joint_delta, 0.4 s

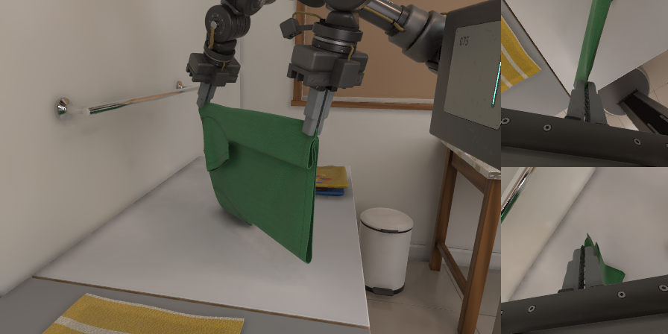R joints 119 1 -123 71 -83 7 25, 671 -182 279, 36 -39 -84, -78 -63 -4, 4. L joints 125 29 -101 131 -66 15 -35, 426 129 280, 17 -18 -97, -78 -62 -3, 4. Torso joints 651. Camera 471 714 384, 9 -95 -29, -100 -9 1

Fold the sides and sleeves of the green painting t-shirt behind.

R568503452565490586629499 L521536489418484559272499
